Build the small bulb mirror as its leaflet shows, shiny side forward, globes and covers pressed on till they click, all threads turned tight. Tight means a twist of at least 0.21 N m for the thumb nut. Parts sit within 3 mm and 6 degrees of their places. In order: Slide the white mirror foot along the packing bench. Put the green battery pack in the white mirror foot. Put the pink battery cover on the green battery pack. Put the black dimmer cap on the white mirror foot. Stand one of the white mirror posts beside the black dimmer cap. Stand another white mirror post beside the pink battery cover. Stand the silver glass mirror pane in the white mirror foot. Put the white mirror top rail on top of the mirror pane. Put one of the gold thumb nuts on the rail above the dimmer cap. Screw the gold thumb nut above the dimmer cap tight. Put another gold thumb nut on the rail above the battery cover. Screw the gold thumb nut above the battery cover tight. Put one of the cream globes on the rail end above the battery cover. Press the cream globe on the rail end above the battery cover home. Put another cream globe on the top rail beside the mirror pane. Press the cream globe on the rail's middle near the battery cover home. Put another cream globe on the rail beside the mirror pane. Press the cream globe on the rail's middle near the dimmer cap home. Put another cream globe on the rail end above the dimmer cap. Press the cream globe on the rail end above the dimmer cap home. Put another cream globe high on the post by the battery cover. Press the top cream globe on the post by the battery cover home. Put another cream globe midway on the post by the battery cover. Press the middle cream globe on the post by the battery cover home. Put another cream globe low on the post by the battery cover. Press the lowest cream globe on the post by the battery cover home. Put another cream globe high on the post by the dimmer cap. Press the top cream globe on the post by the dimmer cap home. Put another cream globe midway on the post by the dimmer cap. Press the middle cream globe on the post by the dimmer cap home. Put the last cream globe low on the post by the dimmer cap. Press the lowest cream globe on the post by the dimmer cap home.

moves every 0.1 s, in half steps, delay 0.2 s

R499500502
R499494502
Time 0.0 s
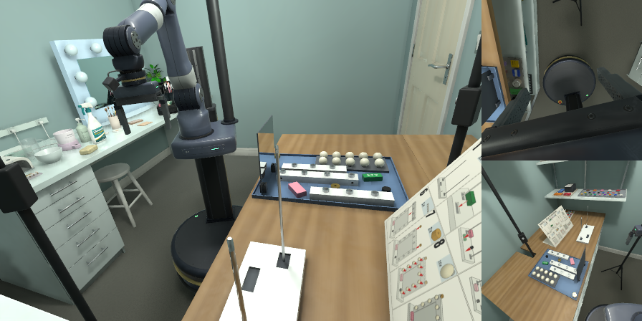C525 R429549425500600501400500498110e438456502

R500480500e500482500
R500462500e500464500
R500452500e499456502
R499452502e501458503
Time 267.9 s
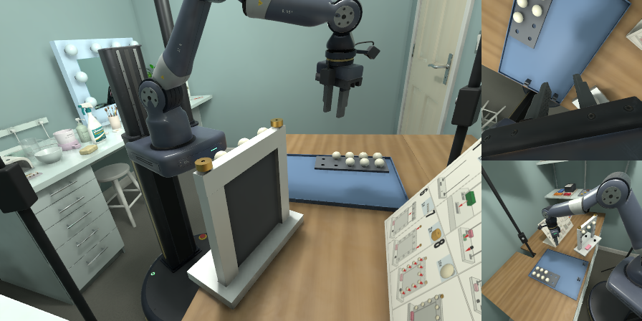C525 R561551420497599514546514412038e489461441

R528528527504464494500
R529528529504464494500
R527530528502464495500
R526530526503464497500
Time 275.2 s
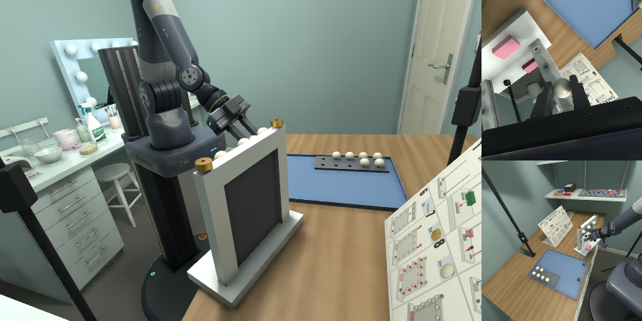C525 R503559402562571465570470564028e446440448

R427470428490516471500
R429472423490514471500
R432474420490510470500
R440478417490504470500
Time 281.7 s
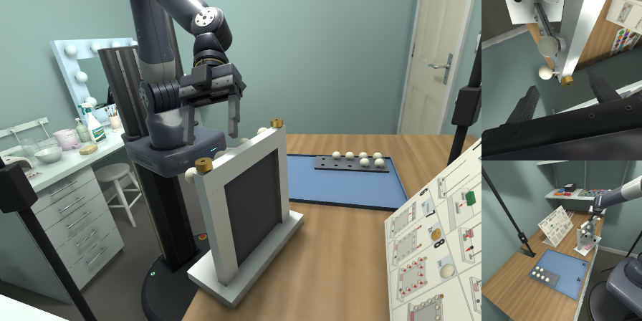C525 R484537356489575435594487469079e447441446

R491516489506534510500
R486522486504528509500
R480530482503520507500
R480526482502512504500
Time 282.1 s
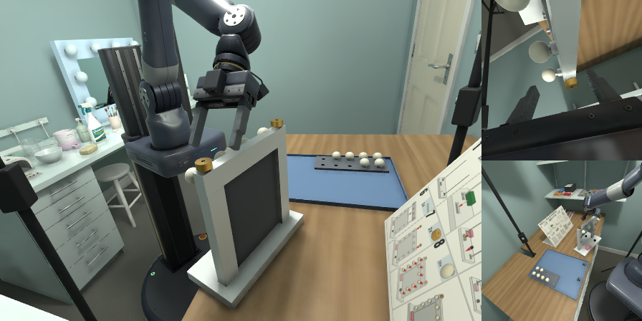C525 R484539353466576445583497445079e457445437

R489514489
R495504498500500500500
hold
hold
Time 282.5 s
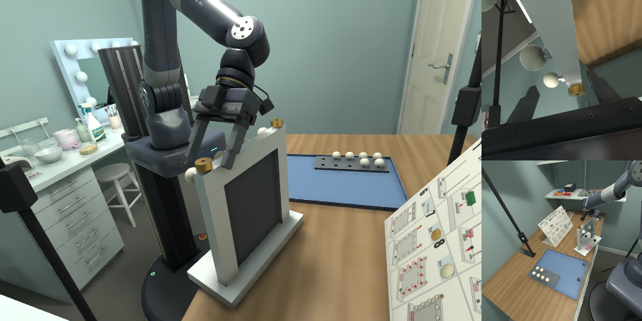C525 R481545350458576449577500437079e461449431

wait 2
R490512491
R482524483
R481530480
R483526481
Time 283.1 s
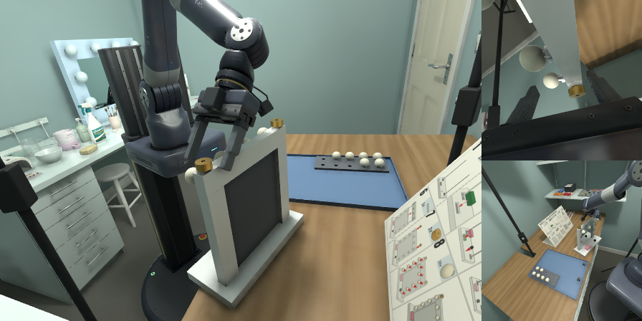C525 R480546349458576449578500437079e461449430

R489516489
R497504497499500498472
hold
hold
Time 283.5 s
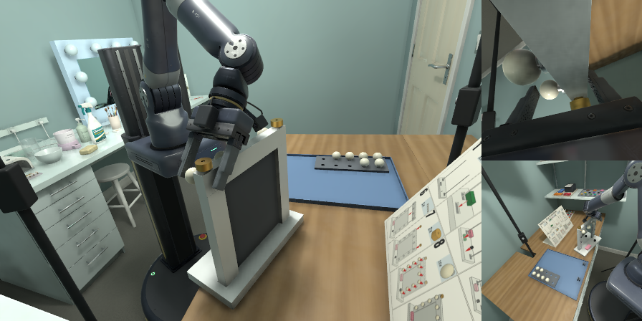C525 R477551345458576449577500437079e462451426

R498498501501500502500
hold
hold
hold
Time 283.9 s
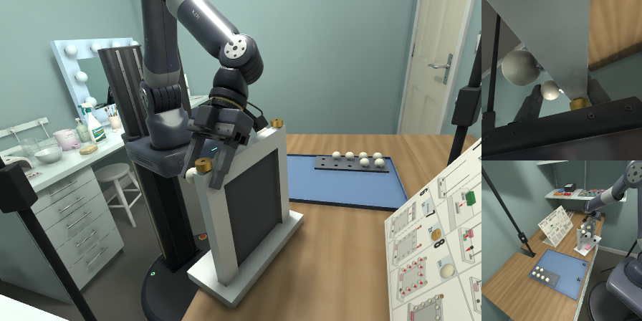C525 R477551345458576450577501437063e462451426

R498498501501500502500
R496498502502500504500
R496498502502500504500
R496498502502500506500
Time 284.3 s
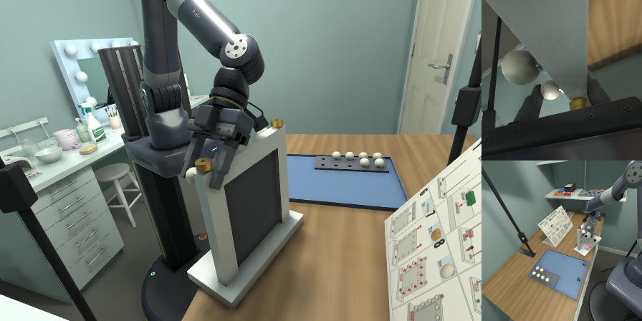C525 R477551345458576450577502437062e462452425

hold
R496498502502502504517
R498498501501502502500
R498498501500500500500
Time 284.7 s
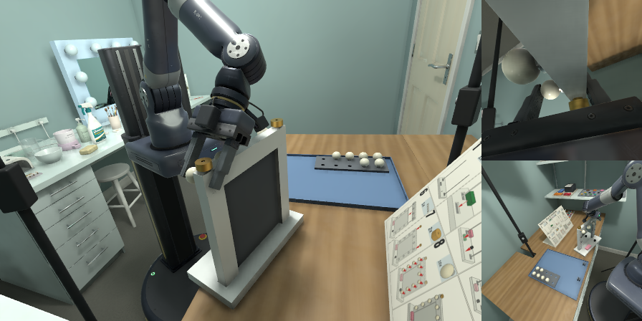C525 R477551345456575451578504437063e462452425

hold
hold
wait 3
R517470519
R533442538
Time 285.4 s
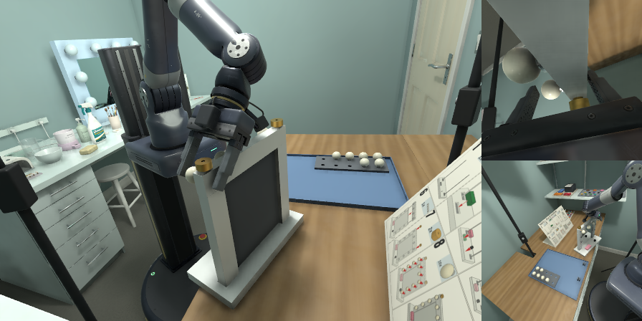C525 R477551346456575451577505437079e462452425

R545434551504496498500
R549440556510490498500
R559454564516486498500
R569468573518484497460
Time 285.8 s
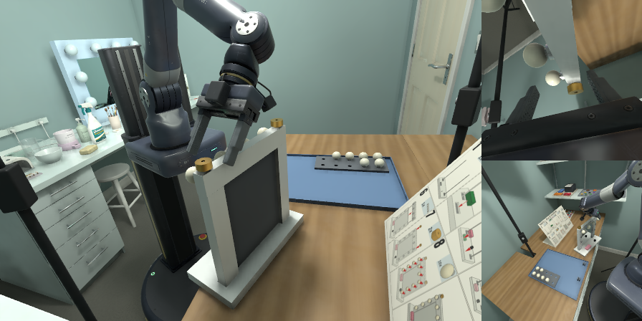C525 R484541353457576451578505438079e461448432

R577484577518482497460
R577498577520482496462
R578508578520482496500
R576514579520482496500
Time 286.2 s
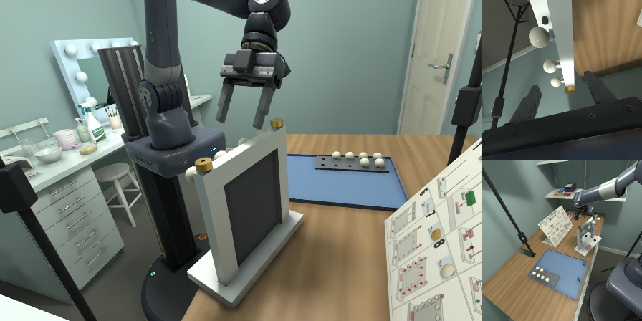C525 R498534368464582456585510449067e461445440

R578520578520480496500
R574524575520480496500
R575530577520482496500
R575532577520482496500
